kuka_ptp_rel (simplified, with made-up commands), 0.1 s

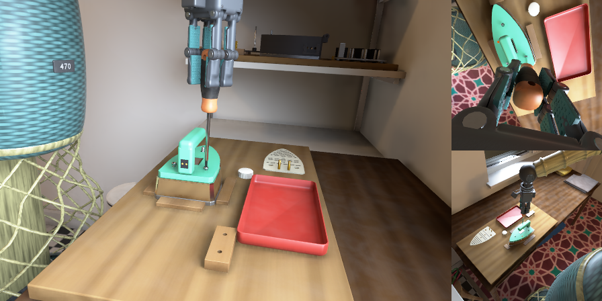R joints 137 35 50 120 -60 -67 2, 605 -105 238, 0 -1 -100, 89 -45 0, 31. Torso joints 547. Camera 798 -593 280, -29 90 -31, 94 32 5

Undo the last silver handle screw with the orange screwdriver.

PTP_REL {A1 -1.25, A2 0.54, A3 1.74, A4 -0.13, A5 -0.83, A6 -1.33, A7 -11.06}
GRIP(25.9)
SET_torso({t1 -1.2})
